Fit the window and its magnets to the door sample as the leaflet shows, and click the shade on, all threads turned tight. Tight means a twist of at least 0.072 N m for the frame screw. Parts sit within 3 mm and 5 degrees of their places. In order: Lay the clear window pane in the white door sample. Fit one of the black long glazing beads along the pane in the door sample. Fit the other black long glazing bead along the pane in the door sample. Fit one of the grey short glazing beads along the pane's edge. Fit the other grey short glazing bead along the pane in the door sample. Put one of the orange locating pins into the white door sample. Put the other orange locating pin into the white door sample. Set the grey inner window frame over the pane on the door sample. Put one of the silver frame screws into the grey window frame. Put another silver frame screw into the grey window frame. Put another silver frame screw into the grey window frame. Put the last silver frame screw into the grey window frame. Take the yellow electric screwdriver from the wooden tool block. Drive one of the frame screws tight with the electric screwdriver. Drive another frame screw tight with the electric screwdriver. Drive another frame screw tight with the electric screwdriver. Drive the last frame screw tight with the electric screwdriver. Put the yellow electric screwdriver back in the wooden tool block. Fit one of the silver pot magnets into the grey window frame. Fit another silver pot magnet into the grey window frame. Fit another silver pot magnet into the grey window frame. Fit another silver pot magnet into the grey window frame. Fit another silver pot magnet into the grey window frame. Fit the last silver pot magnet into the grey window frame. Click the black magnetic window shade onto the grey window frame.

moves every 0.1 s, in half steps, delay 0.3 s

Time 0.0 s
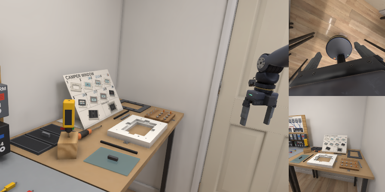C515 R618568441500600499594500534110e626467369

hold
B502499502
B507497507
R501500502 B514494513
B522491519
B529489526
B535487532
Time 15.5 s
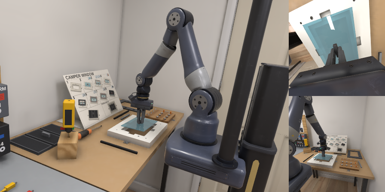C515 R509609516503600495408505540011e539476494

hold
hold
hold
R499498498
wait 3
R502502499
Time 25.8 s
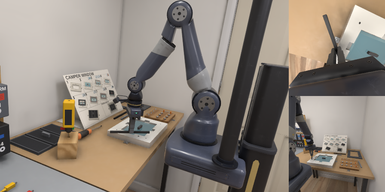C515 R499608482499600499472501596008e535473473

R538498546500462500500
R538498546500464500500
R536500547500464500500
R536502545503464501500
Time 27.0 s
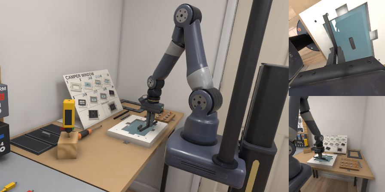C515 R522610510498600496411500546008e546472490

hold
hold
R502500499
R500504500
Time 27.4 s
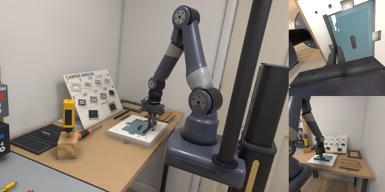C515 R523611511499600497408500538008e545473493

R500508500498500501500
R500510500
R502508499
R501506502
R502506504
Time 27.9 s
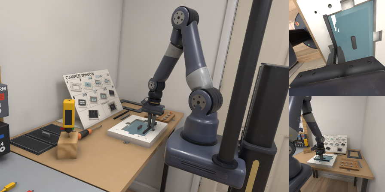C515 R523613511499600496408500538008e544474494

R503508501502500499500
R502508499
R502508499504500498500
R502506499504500500500
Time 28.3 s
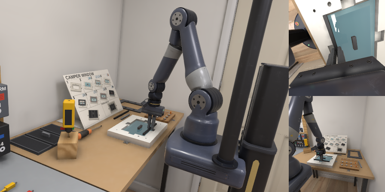C515 R523614512499600496408500538008e543475496

R501506497504500500500
R502504499502500499500
R502502499
hold
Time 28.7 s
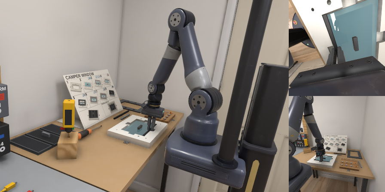C515 R523616511500600499408500538008e540476496

hold
R500500500
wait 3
R502500499500500500512
hold
hold
